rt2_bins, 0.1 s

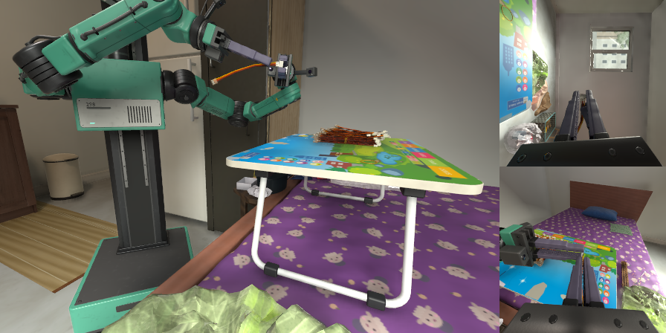R 444 346 943, 46 80 -39, 87 -50 0, 2. L 452 384 936, 88 -48 -4, 8 7 99, 12. Camera 962 119 835, -91 33 -23, 34 94 0

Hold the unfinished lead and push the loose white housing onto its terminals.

0 128 128 128 128 128 128 255 128 128 128 128 128 128 255
